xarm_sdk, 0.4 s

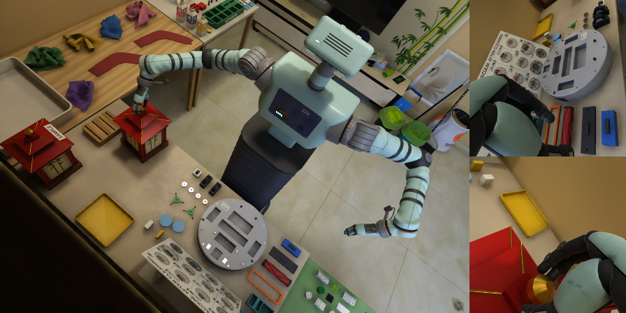R 308 -551 292, 0 -1 -100, 97 23 -1, 35, tips 13 15 104, 20 63 105, 5 63 105. L 171 465 335, 0 -1 -100, -64 77 -1, 18, tips 13 -18 104, 13 -60 106, 5 -37 63. Base. Camera 821 82 1320, -51 -15 -85, -59 77 22
right.set_servo_cartesian([308.2, -551.3, 292.1, -179.7, 0.5, 103.0])
right.set_gripper_position(374)
right.move_thumb(12.7, 15.3, 104.4)
right.move_index(19.6, 63.2, 105.3)
right.move_middle(5.5, 63.5, 105.4)
left.set_servo_cartesian([171.2, 465.3, 335.0, -179.5, -0.4, -140.1])
left.set_gripper_position(190)
left.move_thumb(12.7, -18.0, 104.3)
left.move_index(12.7, -60.4, 105.5)
left.move_middle(5.4, -36.6, 62.5)
base.move(0.0, 0.0, 0.0)

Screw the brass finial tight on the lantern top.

right.set_servo_cartesian([309.7, -551.9, 293.1, -180.1, 0.0, 152.8])
right.set_gripper_position(370)
right.move_thumb(12.8, 15.1, 104.4)
right.move_index(19.6, 63.3, 105.3)
left.set_servo_cartesian([171.7, 465.1, 335.3, -179.5, -0.5, -140.1])
left.move_thumb(12.7, -18.3, 104.6)
left.move_index(12.6, -61.1, 105.7)
left.move_middle(5.4, -36.6, 62.6)
